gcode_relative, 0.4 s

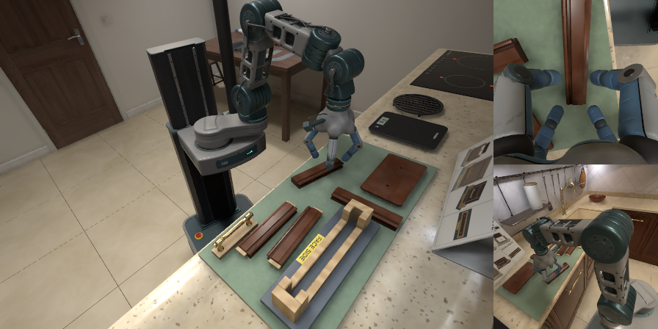R 475 210 1013, 0 0 -100, -69 73 0, 65, tips 0 -42 156, 42 0 156, 0 42 156, -42 0 156. Base. Camera 899 -276 1500, -70 34 -63, 50 86 -9

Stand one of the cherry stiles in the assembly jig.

G91 G1 X0.0 Y-1.1 Z-27.5 A0.0 B0.0 C0.5 S78.3
M100 (thumb) 0.0 -7.7 2.0
M100 (index) 10.6 0.0 2.6
M100 (middle) 0.0 10.6 2.6
M100 (ring) -10.6 0.0 2.6
